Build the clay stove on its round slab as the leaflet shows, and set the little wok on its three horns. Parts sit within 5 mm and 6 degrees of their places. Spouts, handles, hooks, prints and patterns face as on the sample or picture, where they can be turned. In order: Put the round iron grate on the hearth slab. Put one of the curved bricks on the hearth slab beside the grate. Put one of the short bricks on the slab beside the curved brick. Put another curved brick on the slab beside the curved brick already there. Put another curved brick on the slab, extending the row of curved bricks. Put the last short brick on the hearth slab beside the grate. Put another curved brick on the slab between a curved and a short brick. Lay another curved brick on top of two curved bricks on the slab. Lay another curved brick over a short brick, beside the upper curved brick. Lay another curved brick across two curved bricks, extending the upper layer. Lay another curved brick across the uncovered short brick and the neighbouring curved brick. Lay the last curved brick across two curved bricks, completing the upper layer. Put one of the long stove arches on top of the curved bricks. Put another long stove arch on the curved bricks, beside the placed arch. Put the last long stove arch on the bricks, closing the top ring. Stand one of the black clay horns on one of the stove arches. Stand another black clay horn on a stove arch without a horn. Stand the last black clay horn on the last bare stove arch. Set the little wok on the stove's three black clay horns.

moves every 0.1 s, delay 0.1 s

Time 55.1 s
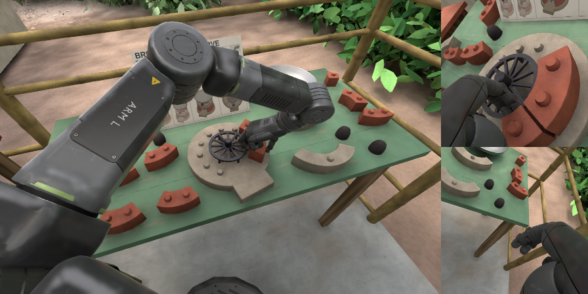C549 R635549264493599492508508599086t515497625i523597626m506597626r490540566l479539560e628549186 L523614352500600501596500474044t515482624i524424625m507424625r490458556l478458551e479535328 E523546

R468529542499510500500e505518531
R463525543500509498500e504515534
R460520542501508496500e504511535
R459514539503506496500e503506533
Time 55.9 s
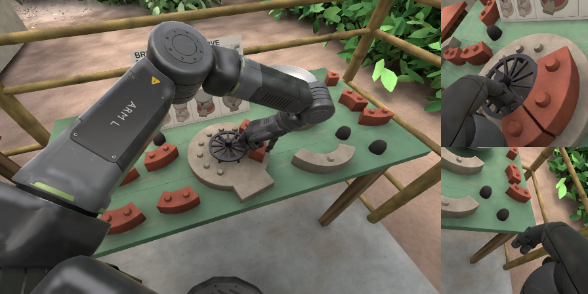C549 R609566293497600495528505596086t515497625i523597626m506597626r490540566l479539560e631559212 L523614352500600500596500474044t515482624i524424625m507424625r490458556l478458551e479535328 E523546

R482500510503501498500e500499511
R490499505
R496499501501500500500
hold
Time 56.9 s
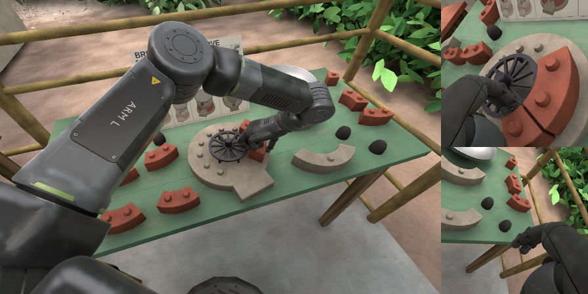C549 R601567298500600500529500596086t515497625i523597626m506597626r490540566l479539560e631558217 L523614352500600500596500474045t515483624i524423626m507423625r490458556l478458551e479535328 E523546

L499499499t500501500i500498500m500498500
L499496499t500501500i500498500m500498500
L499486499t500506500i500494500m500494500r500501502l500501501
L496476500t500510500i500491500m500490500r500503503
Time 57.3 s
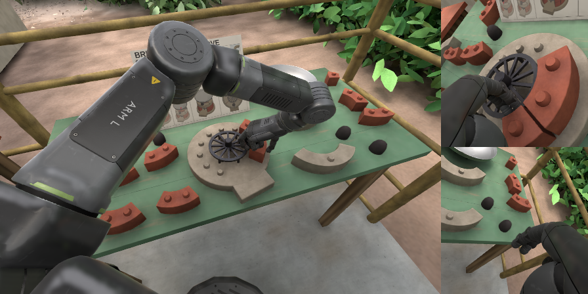C549 R601567298499600500529500596086t515497625i523597626m506597626r490540566l479539560e631558217 L523613352500600500596500474050t515485624i524421626m507421625r490458556l478458551e479534327 E523546

L484467500500503500500t500507500i500494500m500493500r500501506l500501504e482475502
L469465501500507500500m500498500r500501504l501503505e466468504
L453472502499512500500r500500503l501502506e452468506
R498499500 L442482502499514500500r500500502
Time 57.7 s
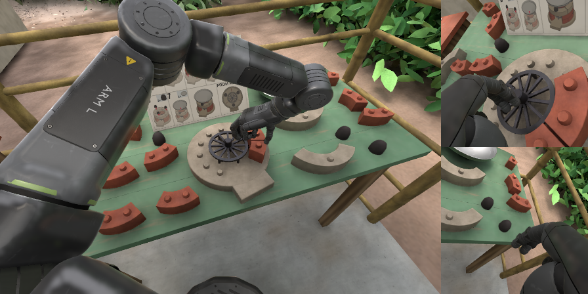C549 R601567298499600500529500596086t515497625i523597626m506597626r490540566l479539560e630558217 L518603352500600500595500470065t515493624i524414626m507413625r490460561l478460555e472526328 E523546

L436490502499516500500t500499500r500500502l500499503
L435492502500516500500r500500502l500500502
L436493502500516501500r500500502
L439493501500515501500r500500502e434490490
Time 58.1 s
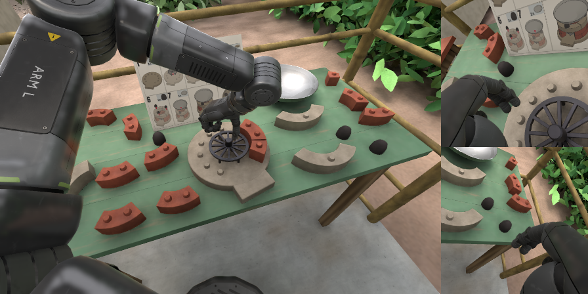C549 R601567298500600500529500596086t515497625i523597626m506597626r490540566l479539560e631558217 L493597353501600500586499449064t515493624i524414626m507414625r490460564l478461559e447518329 E523546

L445494501500514500500e440493486
L453496500500512500500e444504487
L463497500500510500500e452513489
L473497501500507501500e464511491
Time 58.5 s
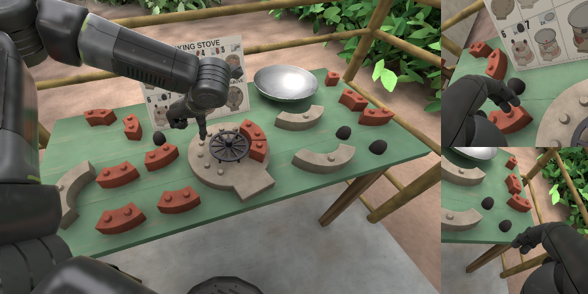C549 R602567298499600500529500596086t515497625i523597626m506597626r490540566l479539560e631558217 L473595353500600500575500434064t515493624i524414626m507414625r490460566l478461560e423516325 E523546

L485498501e483506495
hold
hold
hold
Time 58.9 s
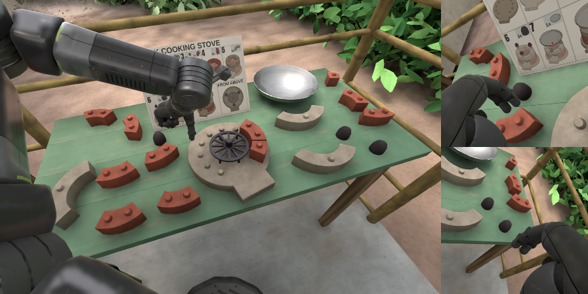C549 R602567298500600500529500596086t515497625i523597626m506597626r490540566l479539560e631558217 L468595354500600500572500431064t515493624i524414626m507414625r490460566l478461560e414519323 E523546

hold
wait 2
B501498504
B502494510
B503490519
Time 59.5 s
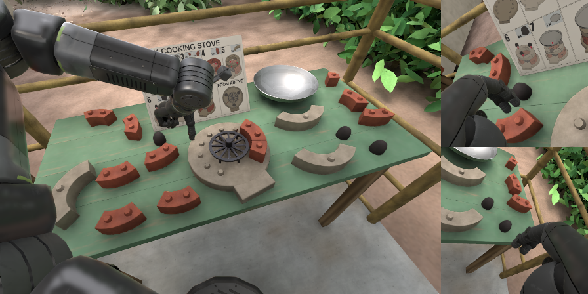C549 R602567298500600500529500596086t515497625i523597626m506597626r490540566l479539560e631558217 L468595354500600500572500431064t515493624i524414626m507414625r490460566l478461560e414519323 E523546

B504486527
B505482534
B507477541
B508473548
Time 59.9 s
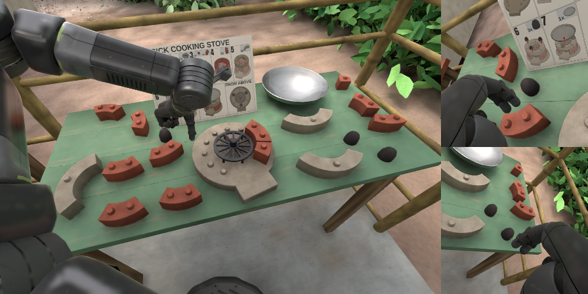C549 R602567298500600500529500596086t515497625i523597626m506597626r490540566l479539560e631558217 L468595354500600500572500431064t515493624i524414626m507414625r490460566l478461560e415519323 E523546

B510470555
B511468561
B513465566
B513462571
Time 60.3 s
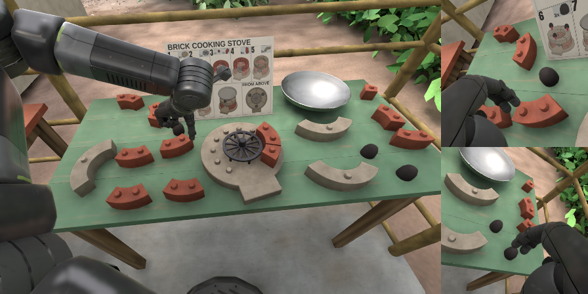C549 R602567298500600500529500596086t515497625i523597626m506597626r490540566l479539560e631558217 L468595354500600500572500431064t515493624i524414626m507414625r490460566l478461560e414519323 E523546

B514460575
B515458580
B516456583
B516455585
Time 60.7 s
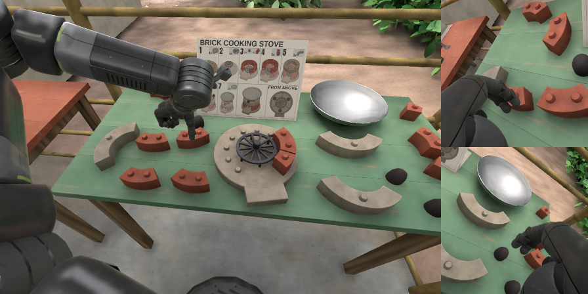C549 R602567298500600500529500596086t515497625i523597626m506597626r490540566l479539560e631558217 L468595354500600500572500431064t515493624i524414626m507414625r490460566l478461560e414519323 E523546

B517453588
B517453589
B517453589
B517453589
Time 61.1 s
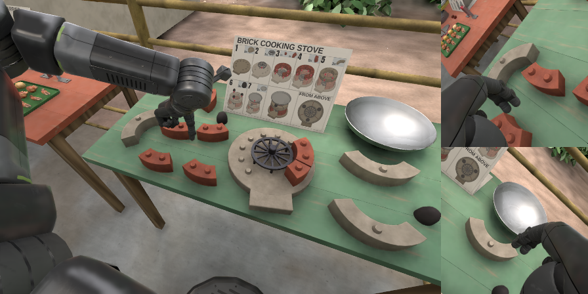C549 R602567298500600500529500596086t515497625i523597626m506597626r490540566l479539560e631558217 L468595354500600500572500431064t515493624i524414626m507414625r490460566l478461560e414519323 E523546

B517454588
B517455585
B516456582
B515457579
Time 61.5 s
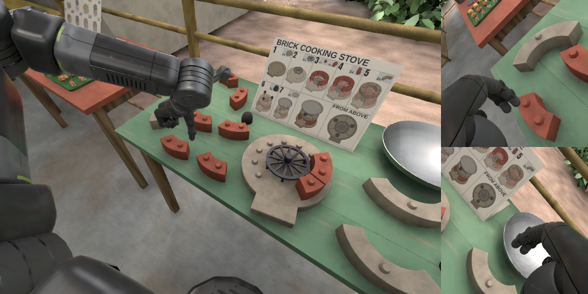C549 R602567298499600500529500596086t515497625i523597626m506597626r490540566l479539560e631558217 L468595354500600500572500431064t515493624i524414626m507414625r490460566l478461560e414519323 E523546

B514460576
B513463571
B512465567
B511468561
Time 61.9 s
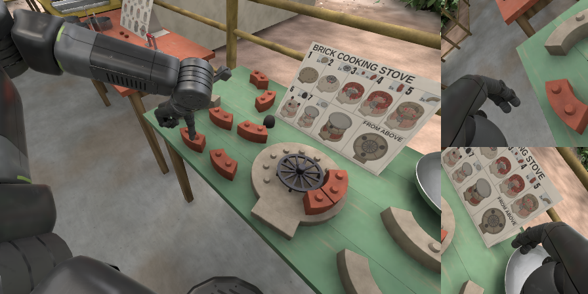C549 R602567298499600500529500596086t515497625i523597626m506597626r490540566l479539560e633558220 L468595354500600500572500431064t515493624i524414626m507414625r490460566l478461560e413519321 E523546

B510471554
B508474547
B507478540
B506482534
